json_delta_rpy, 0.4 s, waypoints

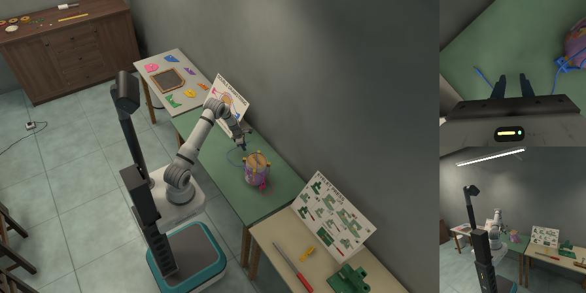R 632 209 69, 28 -20 -94, -58 -82 0, 30. Base. Camera -224 -936 1718, 33 57 -76, 86 -52 -2

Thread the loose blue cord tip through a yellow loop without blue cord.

{"arm": {"position": {"x": 46.2, "y": 44.9, "z": -4.0}, "rotation": {"roll": 7.7, "pitch": 10.5, "yaw": 23.7}}}
